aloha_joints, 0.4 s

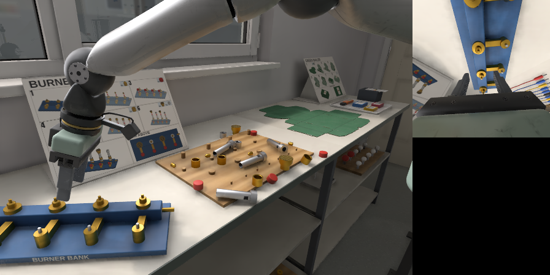R joints 27 68 3 49 0 45 -9, 740 -327 98, 29 -9 -95, 30 95 0, 56. Torso joints 543. Base. Camera 655 156 358, -35 -86 -36, -93 37 1
[0.474, 1.186, 0.059, 0.859, -0.007, 0.787, -0.149, 0.51, 0.543, 0.000, 0.000, 0.000]

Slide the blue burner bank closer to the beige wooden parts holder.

[0.473, 1.192, 0.058, 0.863, -0.007, 0.776, -0.149, 0.51, 0.543, 0.000, 0.000, 0.000]
